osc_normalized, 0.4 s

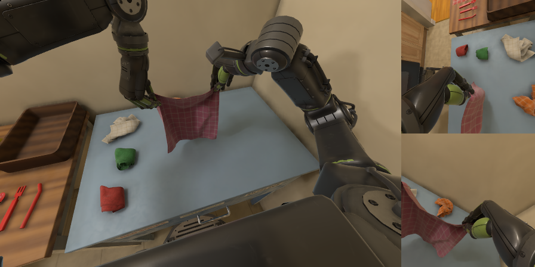R 459 -169 1112, 20 15 -97, 98 2 20, 0, tips 15 45 123, 22 52 126, 3 47 126, -12 47 122, -28 49 109. L 460 33 1109, 27 -37 -89, 52 -72 46, 0, tips 8 -46 122, 21 -47 124, 4 -55 128, -12 -46 122, -28 -48 109. Base. Head -15 52. Camera 95 -21 1375, 59 -16 -79, -26 -97 0

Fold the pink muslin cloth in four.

[0.162, -0.063, -0.070, -0.008, 0.022, -0.013, 1.00, 0.000, 0.000, 0.000, 0.000, 0.000, 0.000, 0.000, 0.000, 0.000, 0.000, 0.000, 0.000, 0.000, 0.000, 0.000, 0.160, -0.040, -0.063, 0.000, -0.008, 0.077, 0.99, 0.000, 0.000, 0.000, 0.000, 0.000, 0.000, 0.000, 0.000, 0.000, 0.000, 0.000, 0.000, 0.000, 0.000, 0.000, 0.000, 0.000, 0.000, 0.000, 0.000]
